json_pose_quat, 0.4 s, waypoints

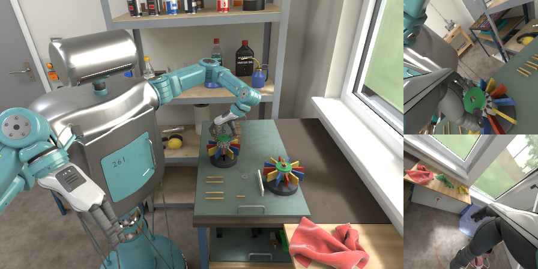R 390 -266 1139, 0 0 -100, 100 0 0, 96, tips 15 -12 123, 21 106 124, 4 106 125. L 261 401 937, 0 1 -100, 84 55 0, 32, tips 16 -15 112, 15 -78 112, 7 -45 63. Base. Camera 770 -412 1541, -52 68 -52, 81 58 -6
{"right": {"position": [0.390, -0.266, 1.139], "rotation": [0.000, -0.707, -0.707, 0.000], "gripper": 0.096, "thumb": [0.015, -0.012, 0.123], "index": [0.021, 0.106, 0.124], "middle": [0.004, 0.106, 0.125]}, "left": {"position": [0.261, 0.401, 0.937], "rotation": [0.002, -0.476, -0.879, -0.002], "gripper": 0.032, "thumb": [0.016, -0.015, 0.112], "index": [0.015, -0.078, 0.112], "middle": [0.007, -0.045, 0.063]}, "base": [0.000, 0.000, 0.000]}

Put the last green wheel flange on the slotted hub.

{"right": {"position": [0.390, -0.266, 1.138]}, "left": {"position": [0.261, 0.401, 0.933], "rotation": [0.016, -0.484, -0.875, -0.009], "gripper": 0.017, "thumb": [0.017, -0.037, 0.106], "index": [0.019, -0.058, 0.105], "middle": [0.007, -0.046, 0.063]}}
